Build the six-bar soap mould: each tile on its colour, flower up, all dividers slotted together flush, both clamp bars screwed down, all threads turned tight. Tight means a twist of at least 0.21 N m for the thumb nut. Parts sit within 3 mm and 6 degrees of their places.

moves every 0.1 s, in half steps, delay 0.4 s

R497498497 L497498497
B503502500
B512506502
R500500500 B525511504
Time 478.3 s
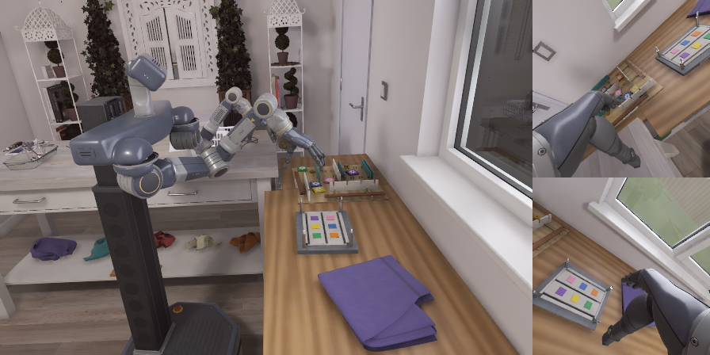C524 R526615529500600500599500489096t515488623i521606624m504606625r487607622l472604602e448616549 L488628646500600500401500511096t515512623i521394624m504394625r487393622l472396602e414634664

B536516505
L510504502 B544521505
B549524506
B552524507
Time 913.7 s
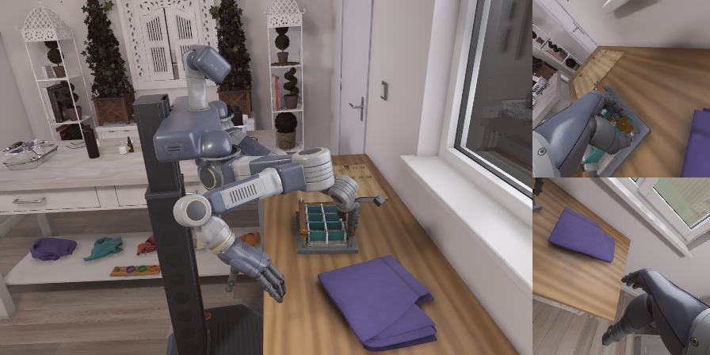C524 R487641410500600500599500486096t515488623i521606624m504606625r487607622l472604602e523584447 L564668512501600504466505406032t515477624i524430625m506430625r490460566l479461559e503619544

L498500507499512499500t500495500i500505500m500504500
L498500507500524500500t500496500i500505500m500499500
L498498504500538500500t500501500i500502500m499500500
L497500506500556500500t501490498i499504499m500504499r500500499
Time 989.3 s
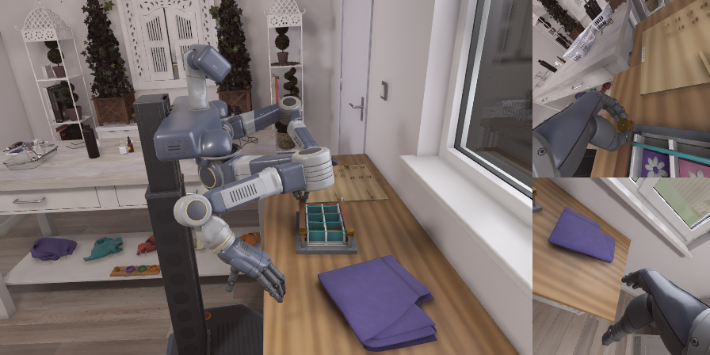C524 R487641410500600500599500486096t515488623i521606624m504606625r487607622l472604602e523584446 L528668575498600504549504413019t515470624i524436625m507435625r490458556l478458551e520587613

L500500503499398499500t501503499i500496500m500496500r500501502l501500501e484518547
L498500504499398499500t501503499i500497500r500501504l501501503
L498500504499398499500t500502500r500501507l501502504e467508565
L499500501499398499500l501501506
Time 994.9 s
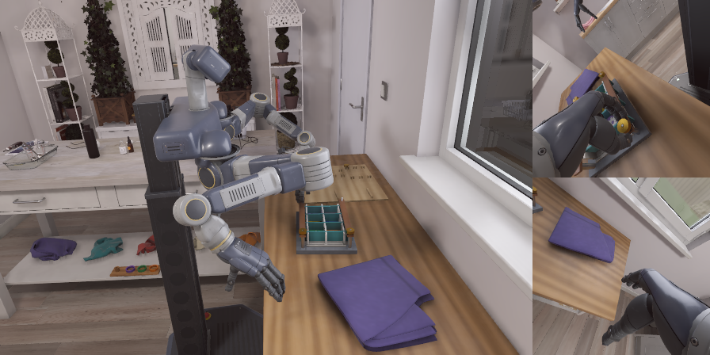C524 R487641411500600500599500486096t515488623i521606624m504606625r487607622l472604602e523584447 L527668576500600496517504598032t515477624i524430625m507430625r490460566l478461559e487589655

L499500501499510501500e510506496
L500500500499520501500t500495500i500504500m500505500
L497502500500534500500t500496500i500504500m500505500
L497500500500552500500t500496500i500504500m499500500e543512469
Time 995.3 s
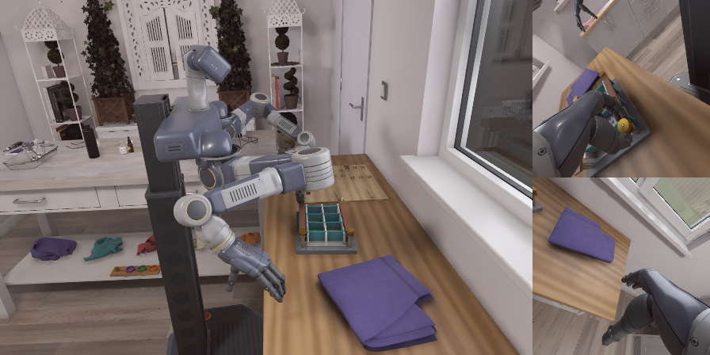C524 R487641411500600500599500486096t515488623i521606624m504606625r487607622l472604602e523584447 L528668575500600496518504598032t515477624i524430625m507430625r490460566l478461559e487589655

L499498501500568500500t500495499i499502500m500503499
L500498500500582500500t501482494i499507498m499509496r500500498l501500498e563516448
L499500499500590500500t502471488i498513495m499515493r500500497e568510435
L497500497501594499500t501471488i498514495m499515493l501500497e566502427
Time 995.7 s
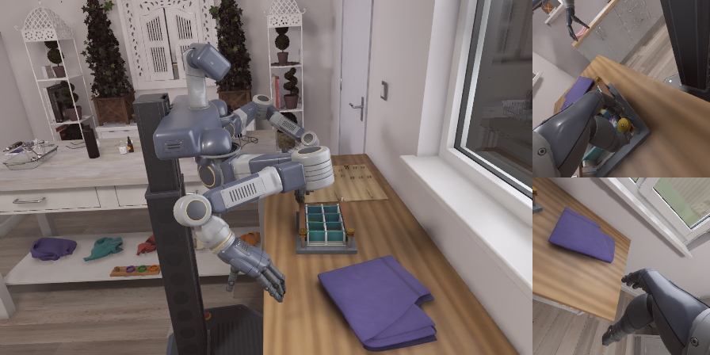C524 R487641411500600500599500486096t515488623i521606624m504606625r487607622l472604602e523584446 L528668576499600496533505594023t515472624i524434625m507434626r490460566l478461559e491591653

L497498497501596499500i498514495m500516493r500500497e557500426
L497498497500596500500t500471488r500500497l501500498e552496423
L496498498500594500500m500515494l500500498
L496498498501594499500t499473489i498512496m499514494r500500497l500500498e534490434
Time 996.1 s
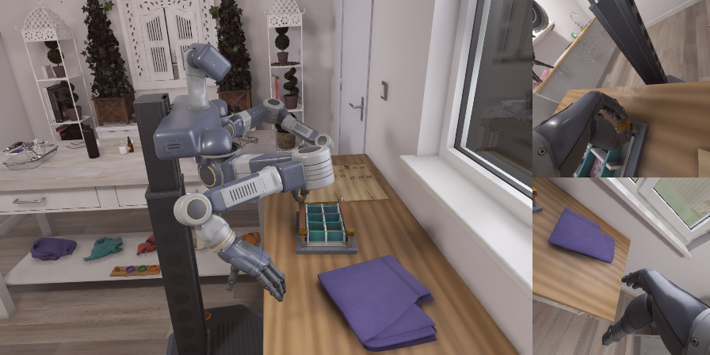C524 R487641411500600500599500486096t515488623i521606624m504606625r487607622l472604602e523584446 L528669576496600497580505559018t517469624i524437625m506436625r490460564l479461558e504594642

L496498498501596499500t499475491i498510497m499513495l500500498
L494498500500596500500t498477492i498509497m500512495r500499497l500499498e519480450
L494498500500590500500t498479493m500511496l500499498
L494498500501556499500t497481493i499508497m500510496r500499498
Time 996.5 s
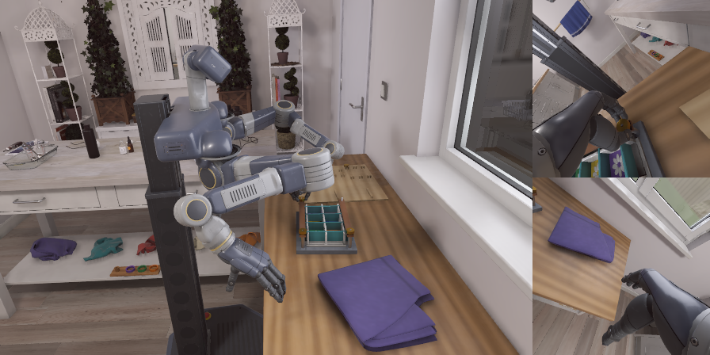C524 R487641410500600500599500486096t515488623i521606624m504606625r487607622l472604602e523584446 L528669576496600500598504483017t517469624i524438625m506436625r490460561l479460555e516593623

L494498500500520500500t497481494i499507498r500499498l500499499
Lt497482494m500509496l500499499
Lt497481493m500510496r500499499
L494498500500498500500t498485495i499505498m500508497
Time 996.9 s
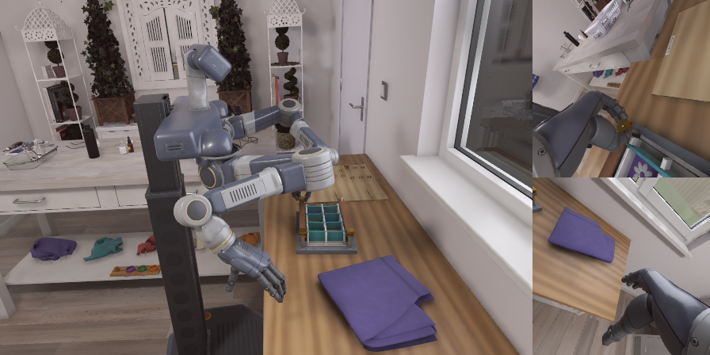C524 R487641410500600500599500486096t515488623i521606624m504606625r487607622l472604602e523584446 L528669576497600503566504425018t517470624i523437625m506436625r490459558l478460552e519590615

L493498501501488499500t499495499i500502499m500503499
L493498501501472499500t500501500i500499500m500499500r500501500e497498508
L494498500499440499500t500502500i500497500m499498500
L496498501499412499500t500502500i500496500m499496500e487516539
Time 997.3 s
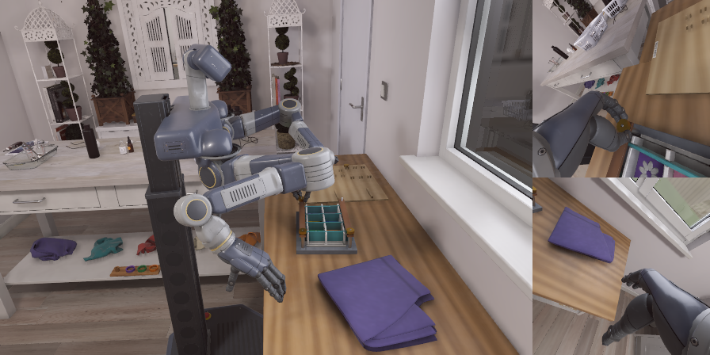C524 R487641411500600500599500486096t515488623i521606624m504606625r487607622l472604602e523584446 L528669576497600503563504423019t516470624i523437625m507436625r490458556l478458551e519590615

L497500503500400500500t501503500i500496500m500496500
L498500504500398500500t500504500i500496501m500496500r500501502l500500503e472514561
L498500504499398499500r500501506l500501503
L497498503499398499500t499501500r500501505l501502506e451504577
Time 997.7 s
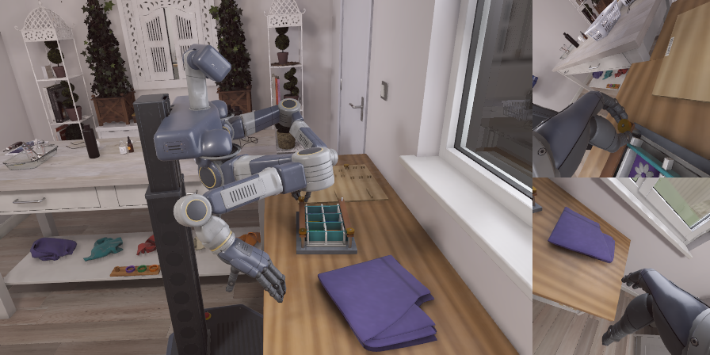C524 R487641410500600500599500486096t515488623i521606624m504606625r487607622l472604602e523584446 L528668575497600503580504440023t516473625i524436625m507435625r490459556l478458551e519591618

L496498501499398499500i500499500e446498574
L497500503499398499500r499499504l500500503
L499500501499398499500l500500502e427492572
L499498501499398499500r500499503l500500502
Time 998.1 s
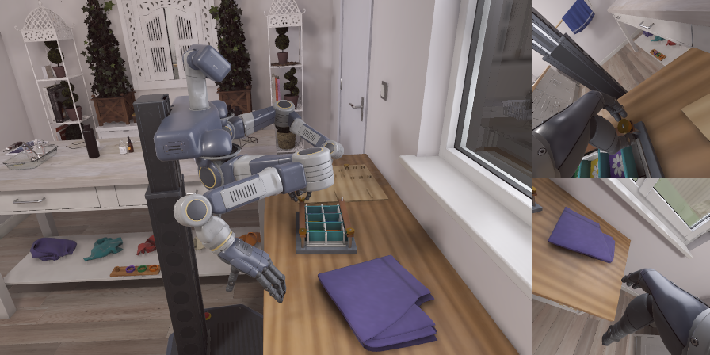C524 R487641410500600500599500486096t515488623i521606624m504606625r487607622l472604602e523584446 L528668576496600500599504513032t516477625i524431626m506430625r491460559l478459553e512594631

L497498503499400499500r500500502e421472556
L497498503499406499500
L496500501497442500500
Ll500501500
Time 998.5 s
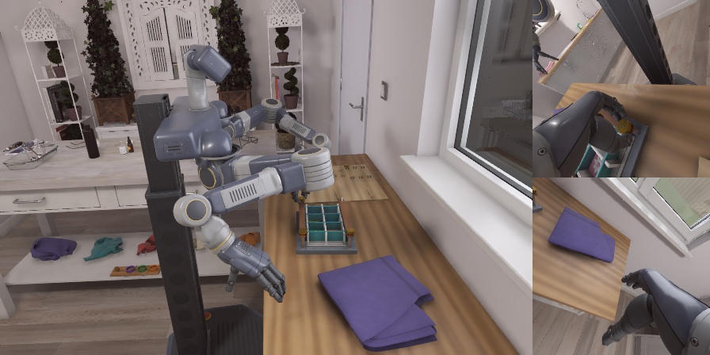C524 R487641411500600500599500486096t515488623i521606624m504606625r487607622l472604602e523584446 L527668575498600497561503579032t515477625i524430626m506430625r490460564l478460558e498593647

L500500500500498500500
hold
hold
L496500501501504499500t500495500i500505500m500504500e506496497
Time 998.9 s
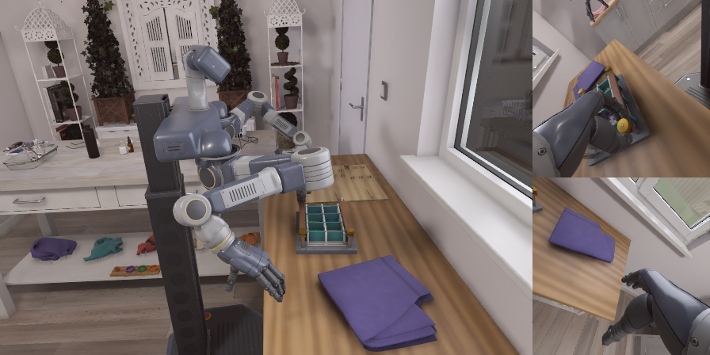C524 R487641411500600500599500486096t515488623i521606624m504606625r487607622l472604602e523584447 L527668576500600495501505600032t515477625i524430626m506430625r490460566l478460559e484587657

L497500500501510499500t500494500i500506500m500505500e509502498
L500500500500522500500i500506500m500505500
L500500500500534500500t499495500i500505500m500505500e525522488
L500500500500550500500t500495499i500502499m500502499e539520478
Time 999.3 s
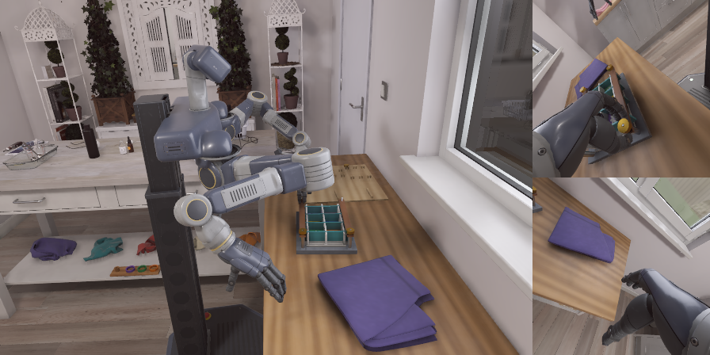C524 R487641411500600500599500486096t515488623i521606624m504606625r487607622l472604602e523584447 L528668575500600496501504600032t515477625i524430626m506430625r490460566l478461559e484587656

L500500500500568500500t500483494i499507497m500507496r500500498l501499498
L500500500500586500500t502472489i498513495m499512494r500500497e569518448
L499500499500598500500t501472489l501499497
L497498497501604501500t502470488i497515495m499514494r500500497e576510426
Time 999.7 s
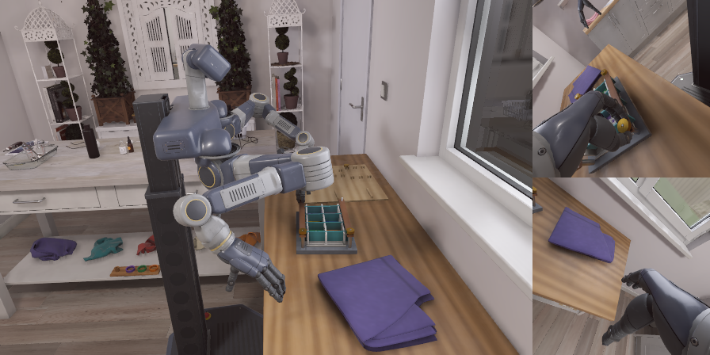C524 R487641411500600500599500486096t515488623i521606624m504606625r487607622l472604602e523584447 L528668576500600496521504598022t516473625i524436626m506436626r490460566l478461559e490591654

L497498497501604501500t502469487r500500497l501500498e572502418
L497498497501604499500t501470487l500500498e562494417
L497498497501606499500t501471488i498514495m501513495r500500497l500500498
L496498498503606500500t500473489m501512495l500500498e540492425
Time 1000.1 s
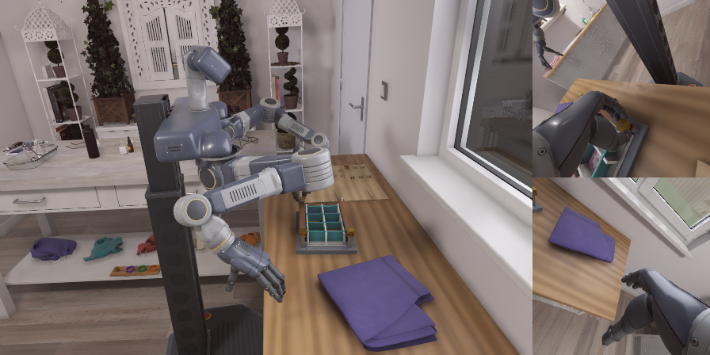C524 R487641411500600500599500486096t515488623i521606624m504606625r487607622l472604602e523585447 L528669576498600497571504570018t517470624i524437625m505436624r490460563l479460557e501594645

L494498497501606501500t499475490i499513495m500511495r500499497l500499498e532480431
L496498498501606501500t499476491i499512496m499510496l500499498
L494498500501598501500t499478492i499510497r500499498l500499498e516482453
L494496500501560499500t499479492i498510497m500509496r500499498
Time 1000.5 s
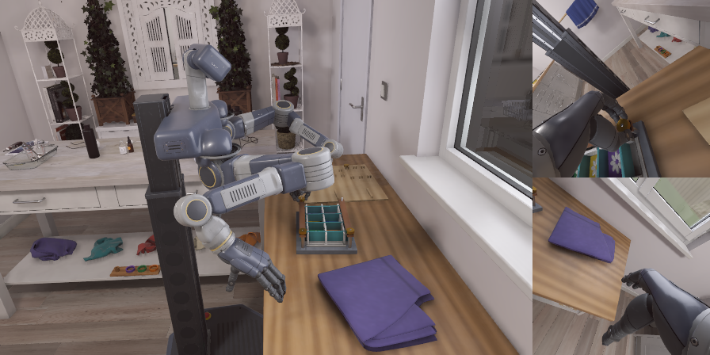C524 R487641411500600500599500486096t515488623i521606624m504606625r487607622l472604602e523584446 L528669576497600500600503499018t517470624i523437625m505437624r490460560l479460554e514594628

L494498500501522499500t499479493l500499499
L496498501500504500500t498480493i498510497r500499499
Lr500498499
L496498501500498500500t499484495i499507497m500507497r500499500
